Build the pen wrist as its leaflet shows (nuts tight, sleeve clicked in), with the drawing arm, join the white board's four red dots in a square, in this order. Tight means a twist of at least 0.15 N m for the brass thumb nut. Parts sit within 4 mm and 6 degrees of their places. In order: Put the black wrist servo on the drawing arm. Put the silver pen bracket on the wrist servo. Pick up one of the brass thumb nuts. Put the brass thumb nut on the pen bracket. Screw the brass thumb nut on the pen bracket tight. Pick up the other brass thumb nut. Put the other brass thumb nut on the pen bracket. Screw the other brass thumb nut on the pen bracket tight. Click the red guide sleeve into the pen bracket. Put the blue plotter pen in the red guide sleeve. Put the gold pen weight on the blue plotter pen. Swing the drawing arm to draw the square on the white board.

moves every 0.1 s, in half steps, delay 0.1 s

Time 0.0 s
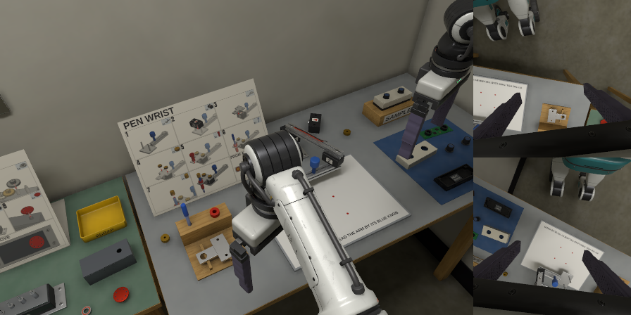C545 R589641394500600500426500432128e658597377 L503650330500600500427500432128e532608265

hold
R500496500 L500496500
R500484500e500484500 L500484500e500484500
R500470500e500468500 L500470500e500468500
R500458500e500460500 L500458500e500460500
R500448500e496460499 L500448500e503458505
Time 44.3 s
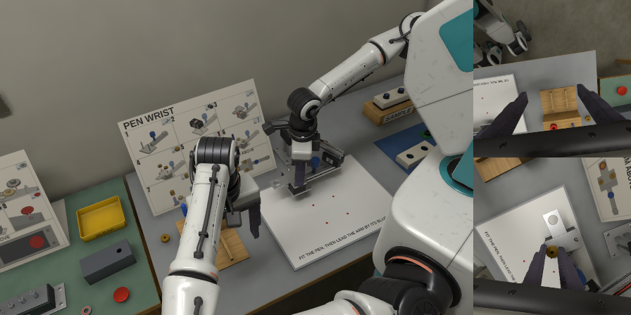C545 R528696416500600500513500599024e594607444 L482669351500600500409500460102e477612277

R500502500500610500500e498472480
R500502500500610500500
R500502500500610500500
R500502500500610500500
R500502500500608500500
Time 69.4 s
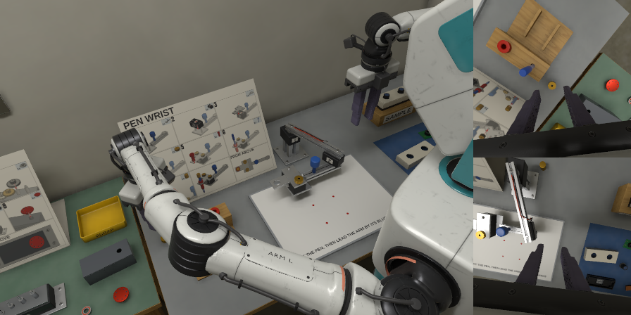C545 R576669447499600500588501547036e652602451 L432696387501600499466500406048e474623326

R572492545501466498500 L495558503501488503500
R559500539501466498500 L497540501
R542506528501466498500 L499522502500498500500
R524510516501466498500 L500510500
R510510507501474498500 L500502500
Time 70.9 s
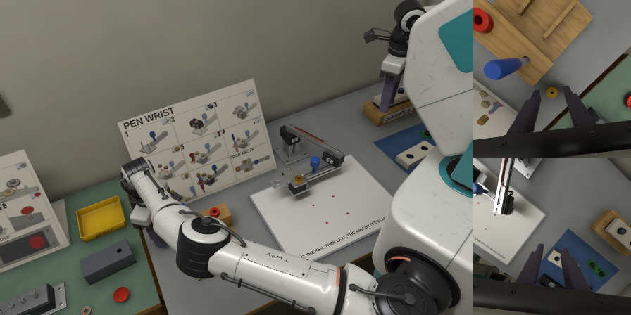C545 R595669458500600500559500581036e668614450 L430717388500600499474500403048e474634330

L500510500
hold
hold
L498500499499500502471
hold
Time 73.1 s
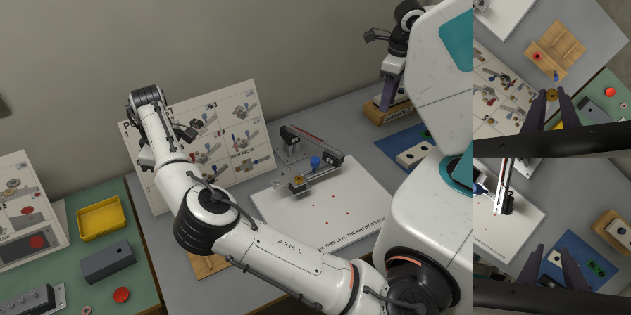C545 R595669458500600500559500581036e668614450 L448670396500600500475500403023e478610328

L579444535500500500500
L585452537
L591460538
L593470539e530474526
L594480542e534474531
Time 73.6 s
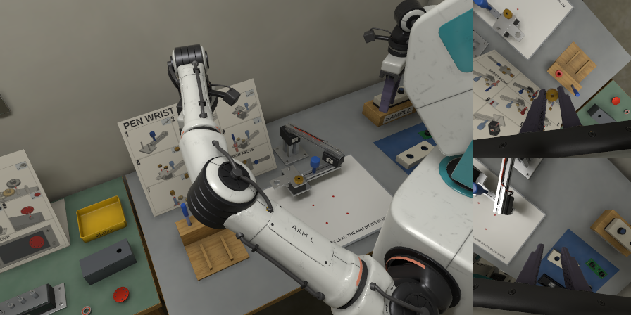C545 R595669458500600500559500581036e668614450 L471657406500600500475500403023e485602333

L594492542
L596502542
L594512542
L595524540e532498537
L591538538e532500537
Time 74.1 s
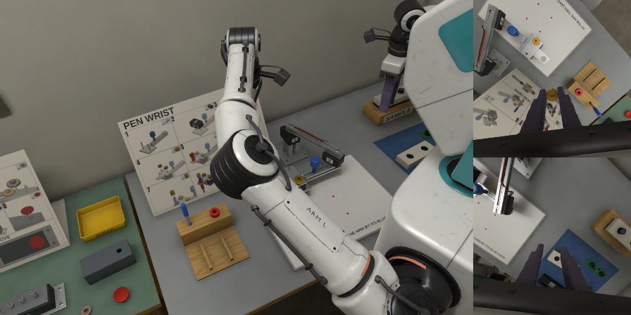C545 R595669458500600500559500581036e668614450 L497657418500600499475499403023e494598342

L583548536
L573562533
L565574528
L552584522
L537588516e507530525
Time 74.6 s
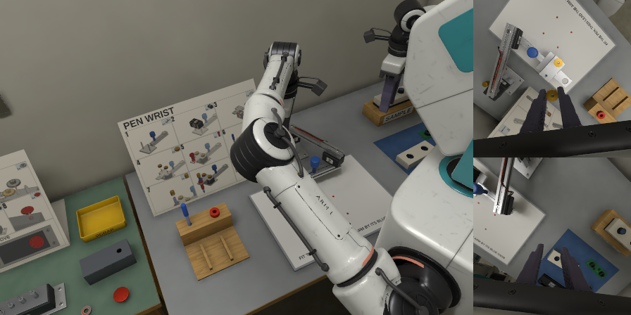C545 R595669458500600500559500581036e668614450 L518673427500600499475499403023e501602353

L520578508e503526518
L511562505e498524512
L506544502
L502528501
L498514499
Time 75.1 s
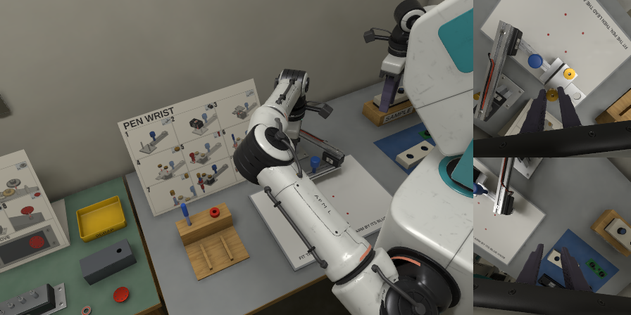C545 R595669458500600500559500581036e668614450 L523691429500600500474500403023e502609358

hold
L500500500
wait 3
L500502500
L497504501
L497506501
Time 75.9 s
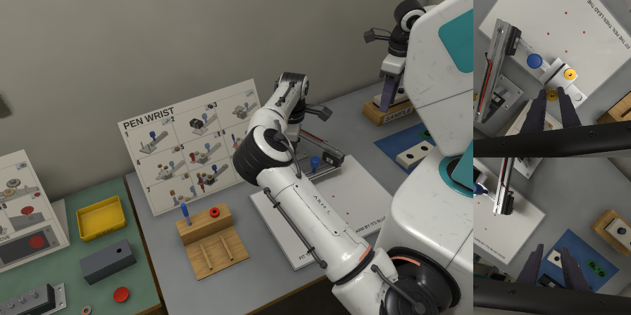C545 R595669458500600500559500581036e668614450 L522693429500600500475500403023e501610358

L499508502
L500510500
L500512500
L500512500
L500510500
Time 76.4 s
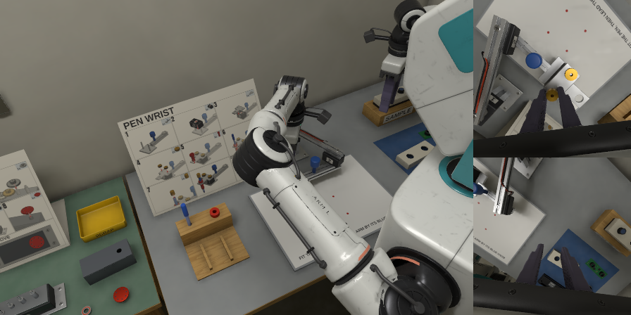C545 R595669458500600500559500581036e668614450 L522695429500600500475500403023e501611359

L500508500
hold
hold
L500502500500542500500
L500500500500586500500e494510500
L500500500500602500500
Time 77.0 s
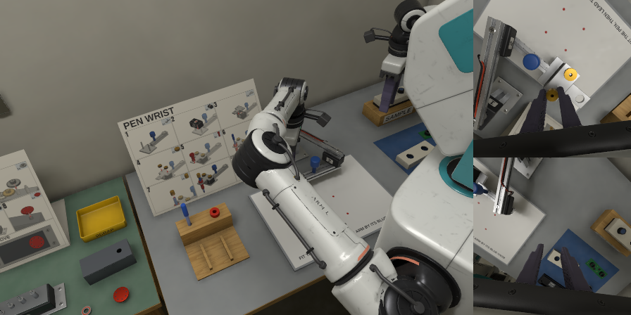C545 R595669458500600500559500581036e668614450 L522696429500600500463500407023e500613359

L500500500500602500500
L500500500500600500500e492514500
L500500500500602500500
L500500500500602500500e494512500
L500500500500602500500
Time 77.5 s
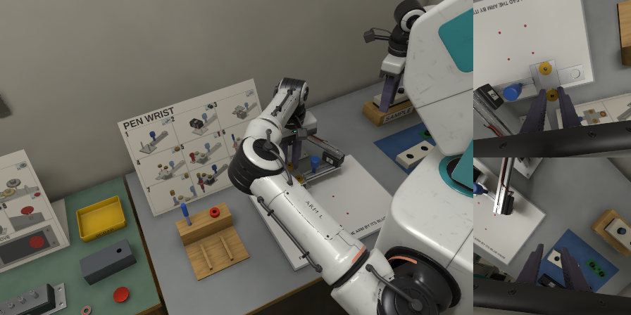C545 R595669458500600500559500581036e668614450 L522696429500600500402500478023e498617359

L502500501500602500500e496512501
L502500501500602500500
L502500501500602500500
L502500501498602499500e498508499
L502500501498602499500
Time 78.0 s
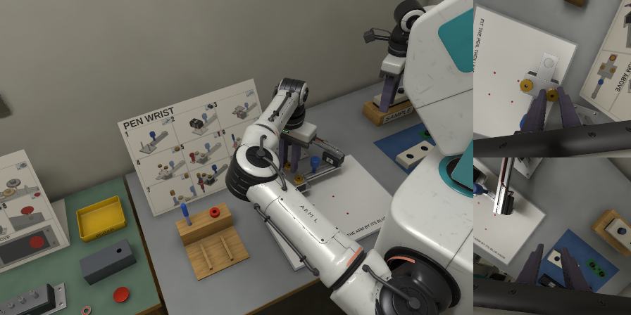C545 R594669458500600500559500581036e668614450 L522696429500600500427499568023e496621358

L502500501500602500500
L502500501501600498500e494512498
L502500501498600499500
L502500501500602500500
L502500501500602500500e498506499
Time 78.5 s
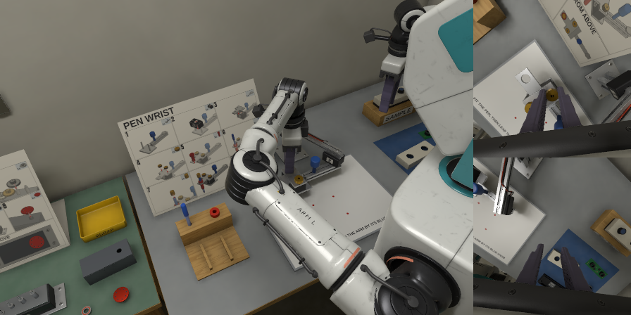C545 R594669458500600500559500581036e668614450 L522696429500600500504500600023e496623359

L502500501498602499500
L502500501498602499500
L500500500500602500500e496510499
L500500500501598498513
L500500500498582499500e500506500
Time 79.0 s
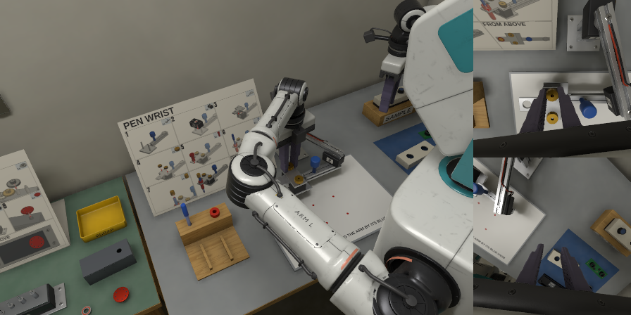C545 R594669458500600500559500581036e668614450 L522696429500600500590500544023e495626359

L500500500500556500500
L500500500500510500500
L501502498500464500500
L501500498500426500500e501490498
L500500500500400500500
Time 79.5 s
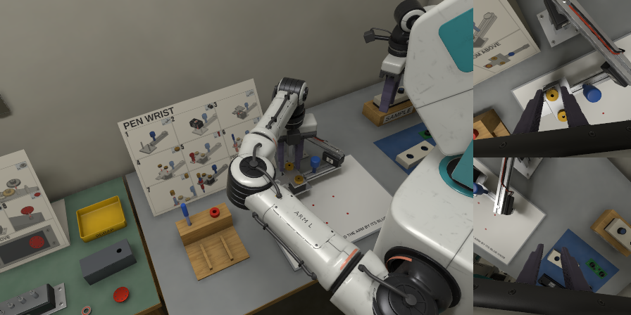C545 R595669458500600500559500581036e668614450 L522696429500600500599500517036e495627359

L500500500500392500500e503486499
L500500500500390500500
L500498500502390501500
L500500500500390500500e503488499
L498500499500390500500
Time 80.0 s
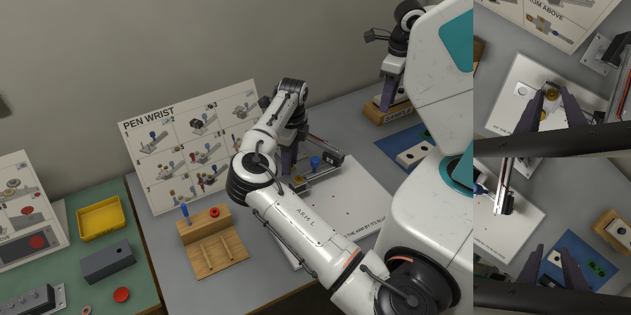C545 R595669458500600500559500581036e668614450 L522696429500600501539500592036e495624359

L500500500500392500500
L500500500500392500500e504486499
L500500500500390500500
L500500500500390500500
L500500500500390500500e506488502
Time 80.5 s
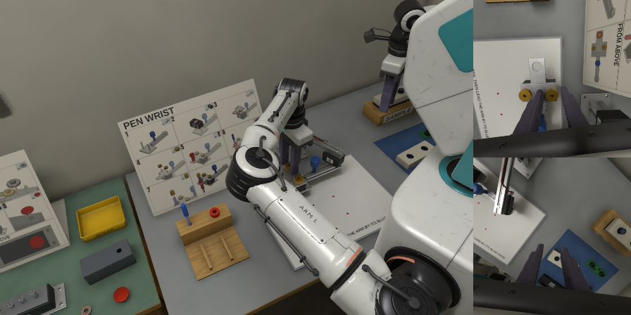C545 R595669458500600500559500581036e668614450 L522696429500600500441500581036e496621359

L500500500500390500500
L500500500500390500500e508482500
L500500500500392500500
L500498500500392500500
L500500500500390500500e508486500
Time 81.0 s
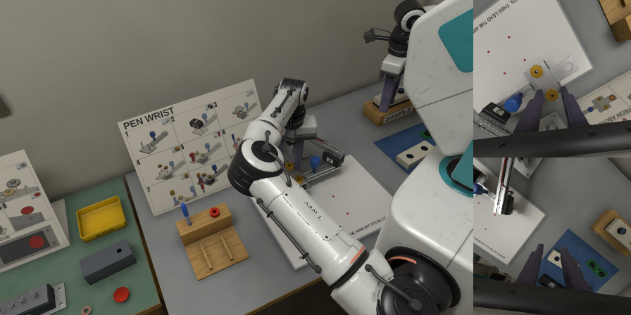C545 R595669458500600500559500581036e668614450 L522696429499600500401499489036e498617359

L500500500500390500500
L500500500500390500500e510482501
L500500500500390500500
L500500500500392500500
L501502498500392500500e511480499
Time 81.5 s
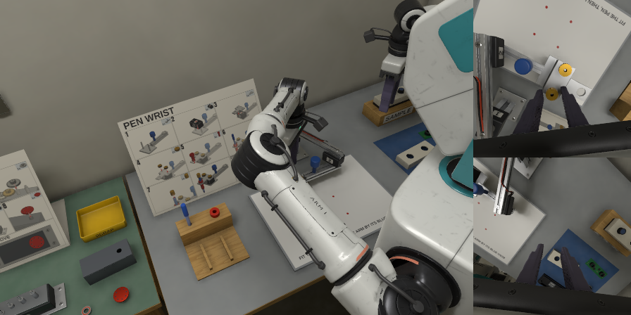C545 R595669458500600500559500581036e668614450 L522696429500600500460499409036e500613359

L500500500502390501500
L502498501502390501500
L500500500500392500500e515480498
L500500500500398500500
L500500500500436500500
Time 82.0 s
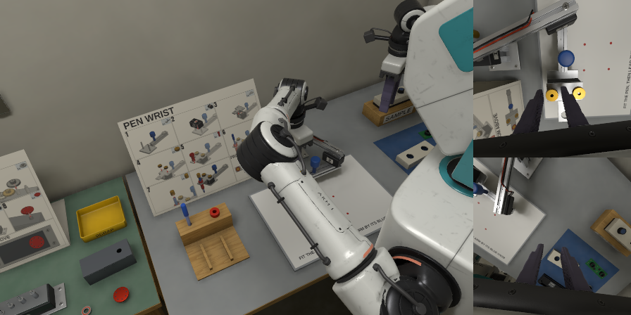C545 R595669458500600500559500581036e668614450 L522696429500600500549500413036e504608359

L500500500
hold
L500500500500500500464
hold
hold
hold
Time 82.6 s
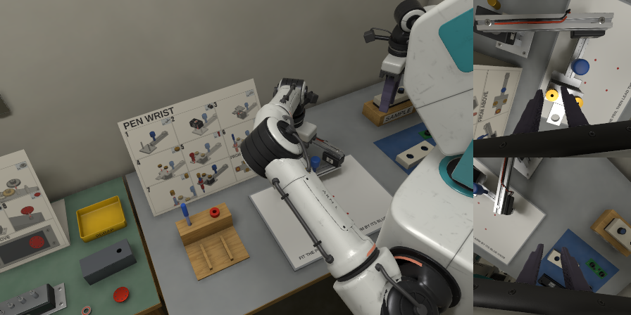C545 R595669458500600500559500581036e668614450 L522697429500600500579500439036e505607360

hold
hold
hold
hold
L500500500500546500500
L500500500500594500500e490512499
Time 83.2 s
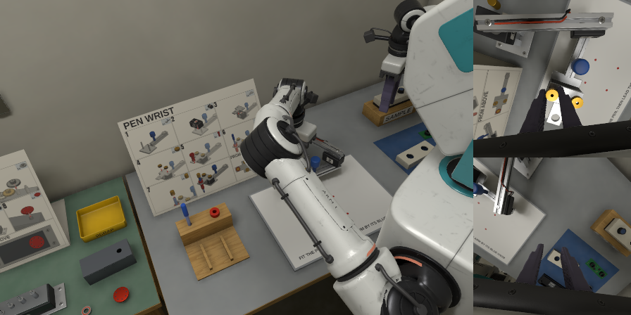C545 R595669458500600500559500581036e668614450 L522697429500600500576500435024e505607359

L500500500500610500500
L500500500500608500500
L500500500501608498500e486518498
L500500500501610498500
L500500500500610500500
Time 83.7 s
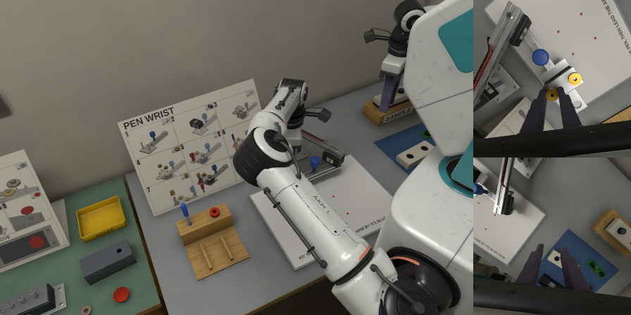C545 R595669458500600500559500581036e668614450 L522697429500600500483500401024e501611359

L500500500500610500500e491516501
L500500500500610500500
L500500500500610500500
L500500500498608499500e494516500
L500500500500608500500
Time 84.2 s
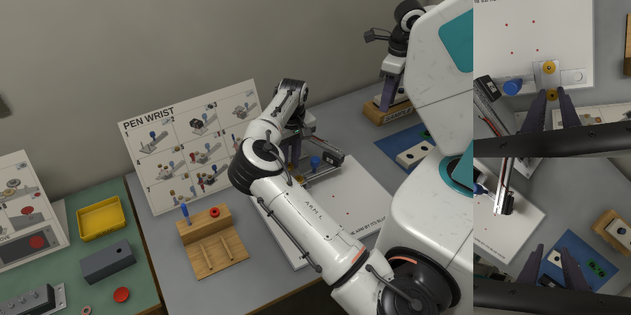C545 R595669458500600500559500581036e668614450 L522697429500600500406500465024e498617359

L500500500500610500500e496510501
L500500500500610500500
L500500500500610500500
L500500500500610500500e496512501
L500500500500610500500
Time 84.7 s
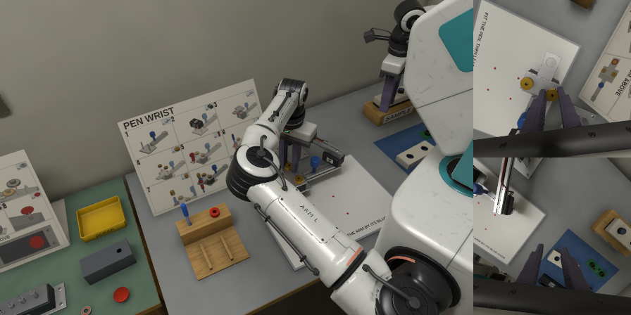C545 R595669458500600500559500581036e668614450 L522697429500600500422500563024e496621359

L500500500500610500500
L500500500500608500500e497512501
L500500500500608500500
L500500500500610500500e498506499
L500500500500610500500
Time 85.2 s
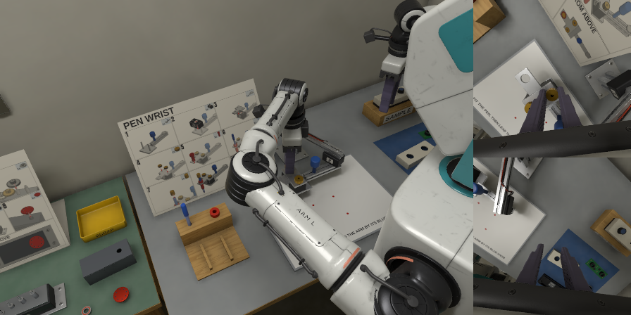C545 R595669458500600500559500581036e668614450 L522697429500600500515500599024e495624359

L500500500500610500500
L500500500500610500500e498506499
L500500500500610500500
L500500500500606500512
L500500500500586500500
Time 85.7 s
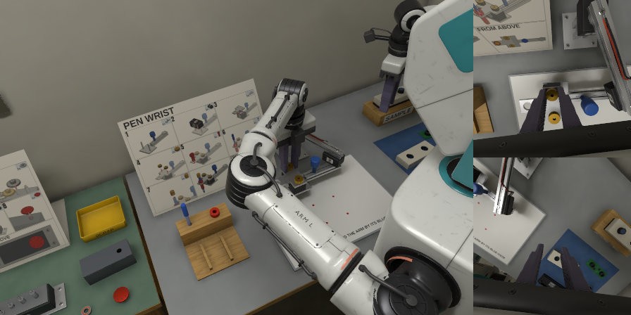C545 R595669458500600500559500581036e668614450 L522697429500600500589500546024e495626359

L500500500500556500500e500500500
L500500500500510500500
L500500500500464500500
L500500500500426500500
L500500500500402500500e502492501
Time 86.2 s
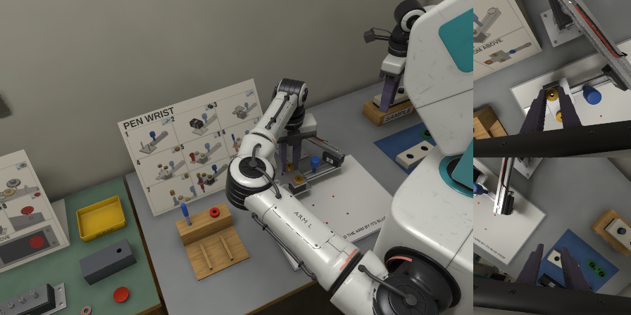C545 R595669458500600500559500581036e668614450 L522697429500600500597500524024e495627359

L500500500500392500500
L500500500500390500500e504486501
L500500500500390500500
L500500500500390500500
L501500498500390500500e504488501
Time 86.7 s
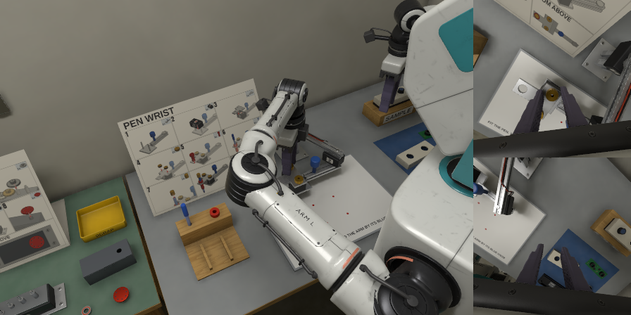C545 R595669458500600500559500581036e668614450 L522697429500600501530499595036e495625359

L500500500500390500500
L500500500500390500500e506486502
L500500500500390500500
L500498500500392500500
L500500500500392500500e506488502
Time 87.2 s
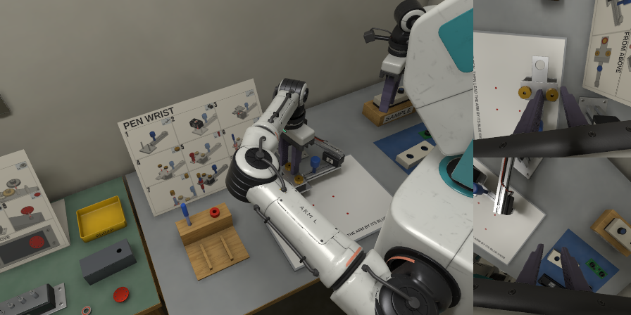C545 R595669458500600500559500581036e668614450 L522697429500600500432499574036e496621359

L500500500500390500500
L500500500500390500500e506484500
L500500500500390500500
L500500500500390500500e508484500
L500500500500392500500
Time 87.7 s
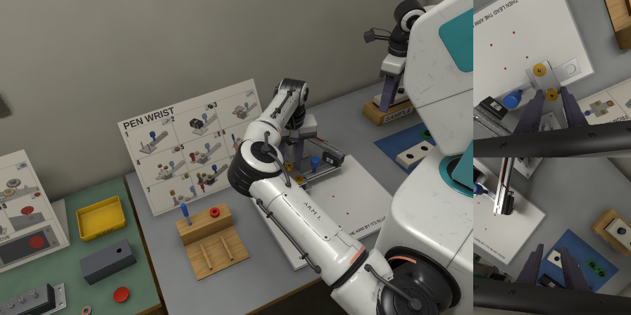C545 R595669458500600500559500581036e668614450 L522697429500600500402500479036e498618359

L500500500500392500500
L500498500500390500500e508484500
L501500498500390500500
L500500500500390500500e511480499
L500500500500392500500
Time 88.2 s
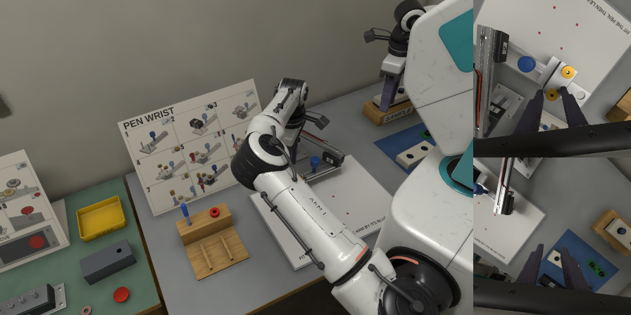C545 R595669458500600500559500581036e668614450 L522697429500600499469499405036e500614359

L500500500502392501500e513478500
L500500500502390501500
L500500500500390500500
L500500500500398500500e514482502
L502500501500438500500
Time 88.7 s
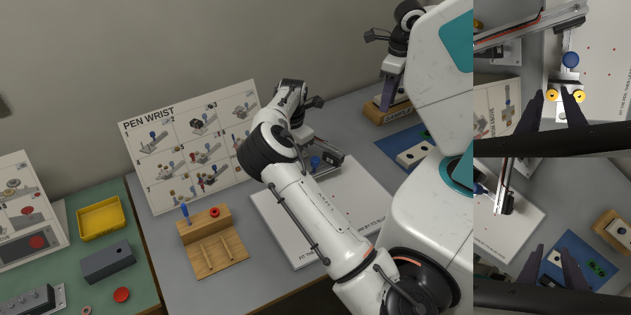C545 R595669458500600500559500581036e668614450 L522697429500600500558500419036e503609359

L502500501500478500500
hold
L498500499500502500464
hold
hold
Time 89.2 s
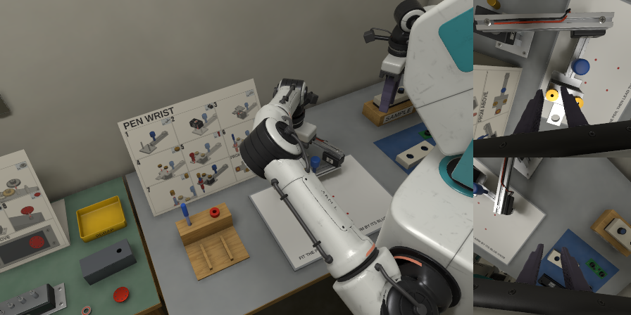C545 R595669458500600500559500581036e668614450 L522697429500600500579500438036e505607360

hold
hold
hold
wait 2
L500500500500546500500
L500500500500592500500e488514498
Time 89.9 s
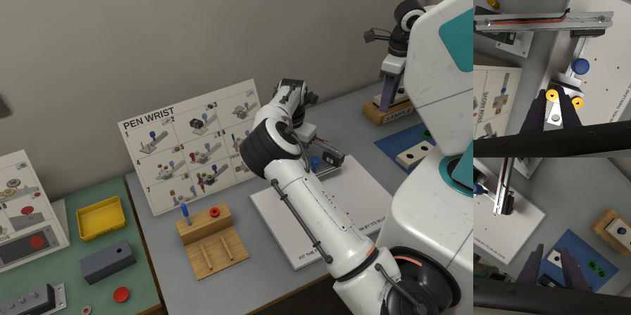C545 R595669458500600500559500581036e668614450 L522697429500600500575500434024e505607359

L500500500501608498500
L500500500500608500500
L500500500500608500500e490516499
L500500500498610499500
L500500500500610500500
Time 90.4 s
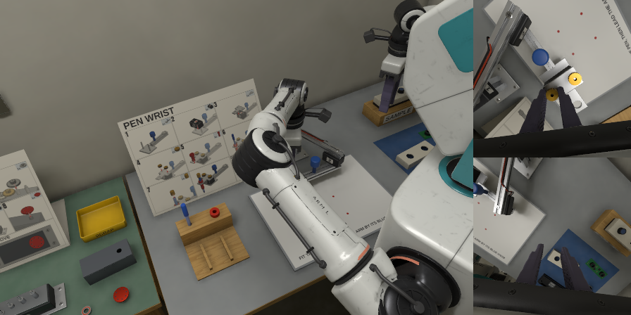C545 R595669458500600500559500581036e668614450 L522697429500600500484500401024e501612359

L500500500501610498500e490514499
L500500500498610499500
L500500500500608500500
L500500500500608500500e492516500
L501500498500610500500
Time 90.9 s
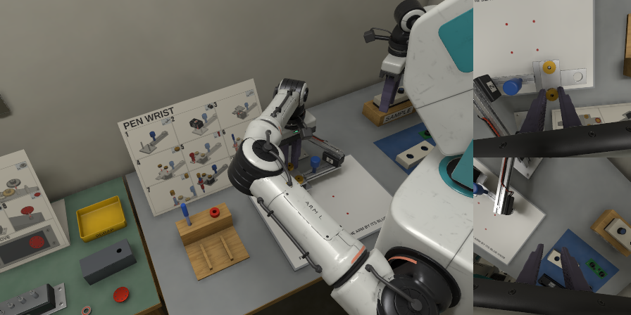C545 R595669459500600500559500581036e668614450 L522697429500600500407500464024e498617359

L500500500500610500500e496510501
L500500500498610499500
L500500500498610499500
L500500500500610500500e494512498
L500500500500610500500
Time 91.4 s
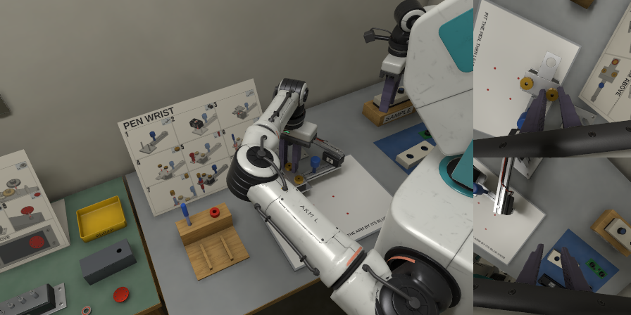C545 R595669458500600500559500581036e668614450 L522697429500600500422500563024e497621359

L500500500500610500500
L500500500500610500500e496510499
L500500500500608500500
L500500500500608500500e497510501
L500500500500610500500
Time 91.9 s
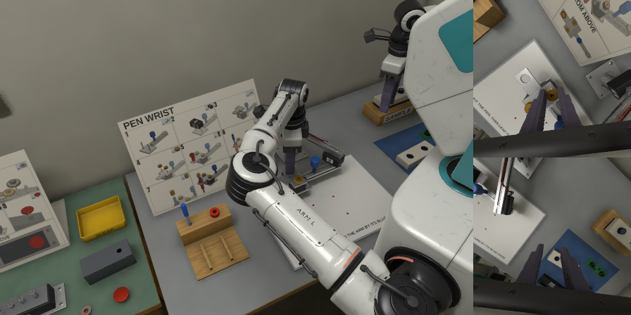C545 R595669458500600500559500581036e668614450 L522697429500600500515500599024e495624359

L500500500500610500500e498504499
L500500500498610499500
L500500500498610499500
L500500500500606500512e499508502
L500500500500586500500
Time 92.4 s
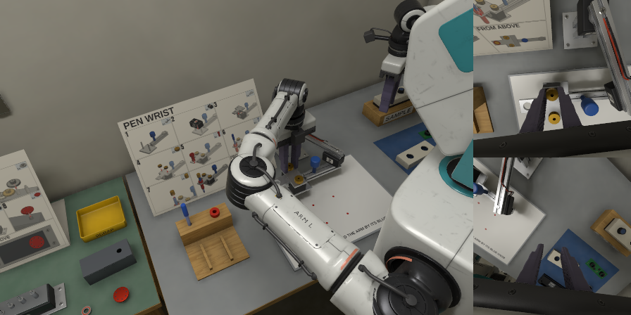C545 R595669458500600500559500581036e668614450 L522697429500600500593500537024e495627359

L500500500500556500500
L500500500500510500500
L500500500500464500500
L500500500500426500500e502492501
L500500500500402500500
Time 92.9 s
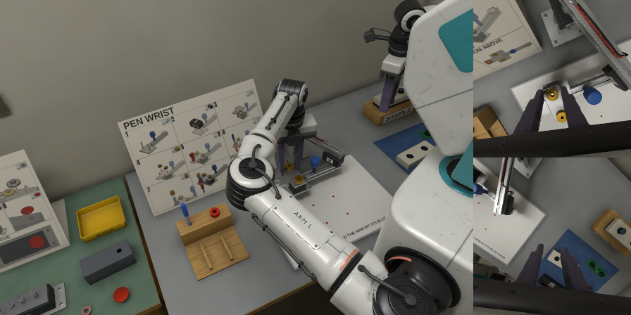C545 R595669458500600500559500581036e668614450 L522697429500600500597500524036e495628359

L500500500500392500500e504486501
L500500500500390500500
L500500500500390500500
L500500500500390500500e504488501
L500500500500390500500
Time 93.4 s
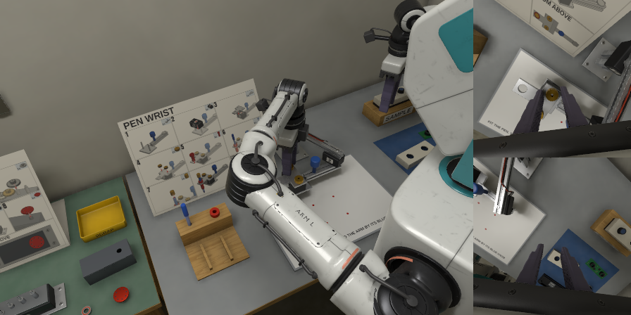C545 R595669458500600500559500581036e668614450 L522697429500600500530500595036e495625359

L500500500500392500500
L500500500500392500500e504490501
L500500500500390500500
L500500500500390500500e504486499
L500500500500390500500
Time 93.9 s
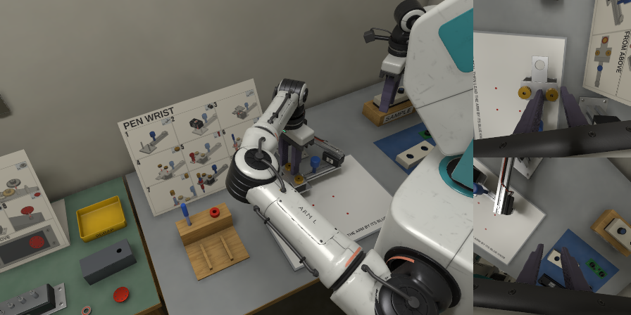C545 R595669458500600500559500581036e668614450 L522697429500600500441500581036e496622359

L500500500500390500500
L500500500500390500500e506484500
L501500498500392500500
L500498500500392500500
L500500500500390500500e508486502
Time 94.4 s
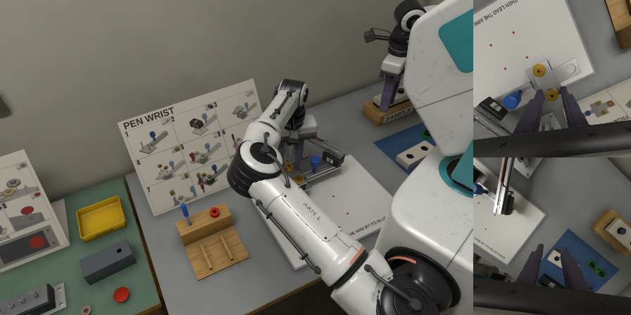C545 R595669458500600500559500581036e668614450 L522697429500600500402500479036e497618359

L500500500500390500500
L502500501500390500500e510482501
L500500500500390500500
L500500500500392500500e511482499
L500500500500392500500
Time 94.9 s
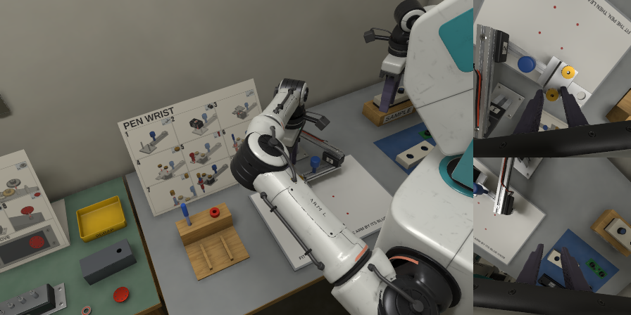C545 R595669458500600500559500581036e668614450 L522697429500600500469500405036e500614359

L500500500500390500500e511480499
L500500500502390501500
L501500498500390500500
L501500498500398500500e515482500
L500500500500438500500
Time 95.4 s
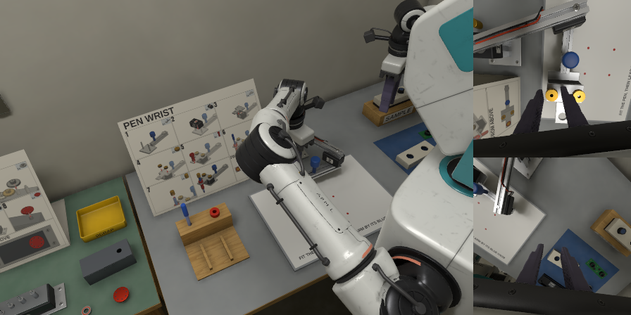C545 R595669458500600500559500581036e668614450 L522697429500600499559500419036e503610359

L502500501500480500500
hold
L500500500500500500464
hold
hold
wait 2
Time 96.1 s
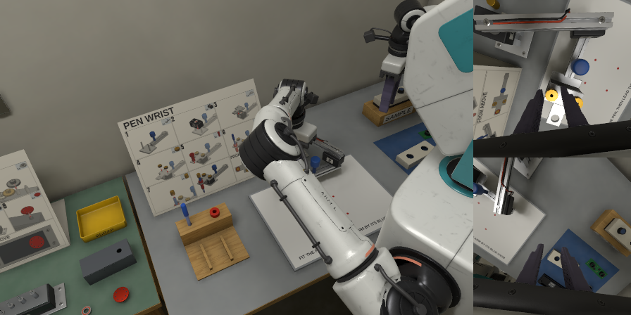C545 R595669458500600500559500581036e668614450 L522697429500600499579500438036e504608359

hold
hold
hold
L500500500500546500500
L500500500500592500500e486516498
L500500500500608500500
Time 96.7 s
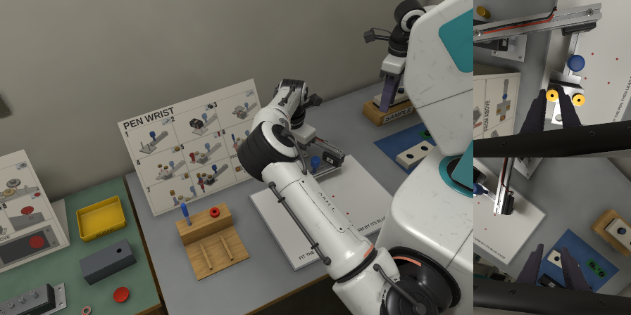C545 R595669458500600500559500581036e668614450 L522697429500600500562500421023e503609359

L500500500500610500500e486518498
L498500499501610498500
L498500499501610498500e489516501
L497500501500610500500
L499500502500608500500
